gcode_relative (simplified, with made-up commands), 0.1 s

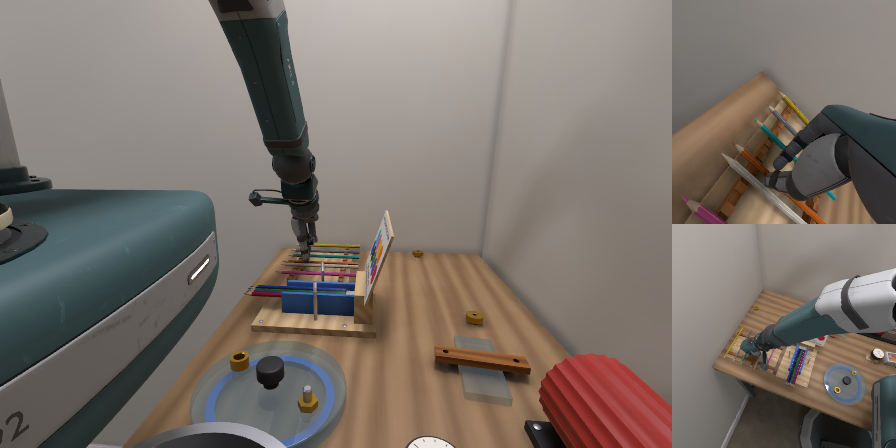R 156 624 922, 7 -7 -99, 6 100 -7, 0, tips 15 37 125, 16 57 125, 6 44 75. Base. Camera 256 -100 1184, -4 97 -25, 100 5 0

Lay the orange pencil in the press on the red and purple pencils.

G91 G1 X0.2 Y-0.4 Z-2.9 A0.0 B0.0 C0.0 S0.2
